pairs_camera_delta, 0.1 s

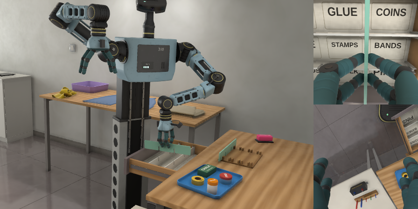R -236 -138 1299, -5 97 22, 85 -8 52, 112, tips 19 -66 131, 19 66 131, -19 66 131, -19 -66 131. L 49 207 1665, 3 98 19, -49 18 -85, 0, tips 19 8 130, 19 -7 131, -19 -7 130, -19 8 130. Base. Camera 1411, 5 -98 -22

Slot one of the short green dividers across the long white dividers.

R: position x=+0 y=+0 z=+0 rotation rx=-0.1 ry=+0.0 rz=+0.0 | L: position x=+0 y=+15 z=+3 rotation rx=+2.7 ry=-0.1 rz=-1.2 thumb thumb_x=+0 thumb_y=-12 thumb_z=-6 index index_x=+0 index_y=+21 index_z=-12 middle middle_x=+0 middle_y=+20 middle_z=-11 ring ring_x=+0 ring_y=-20 ring_z=-11 | base forward=+0 left=+0 turn_left=+0.0
